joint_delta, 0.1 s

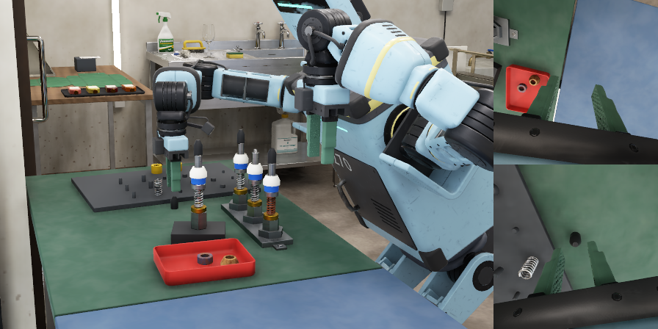R joints 128 41 -92 108 -84 91 -112, 488 -175 61, -1 0 -100, 1 100 0, 32. L joints 155 69 -86 123 121 -113 60, 354 323 242, 0 1 -100, 1 100 1, 46. Torso joints 352. Base. Camera 882 1385 531, -34 -91 -25, -94 35 1

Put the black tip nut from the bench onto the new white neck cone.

R496500498501495496501500 B500500500
